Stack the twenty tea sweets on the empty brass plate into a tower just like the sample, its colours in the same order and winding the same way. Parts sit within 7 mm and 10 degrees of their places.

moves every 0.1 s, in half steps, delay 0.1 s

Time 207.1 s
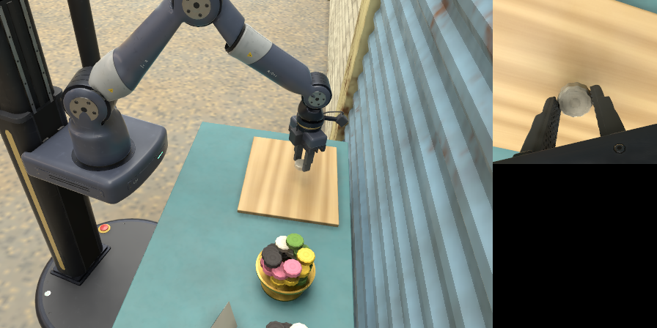C541 R549680462500600500543500410037e480570463

R469468401500488500500
R469470404500488500500
R472472403500488500500
R471474402499488502500
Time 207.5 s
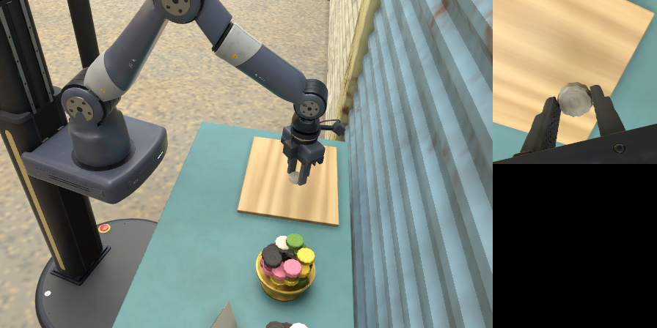C541 R542673438500600501552501415037e472565451

R469476401497488501500
R470478399498488499500
R469480401500488500500
R469482401500488500500
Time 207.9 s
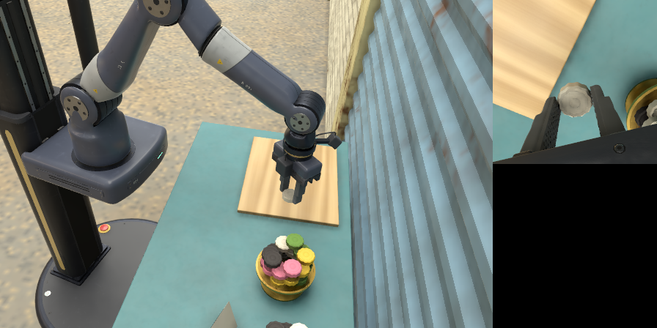C541 R536668419500600500559500419037e469564444

R471486402498486499500
R472490403498486499500
R475496417500490500500
R479500436500492500500
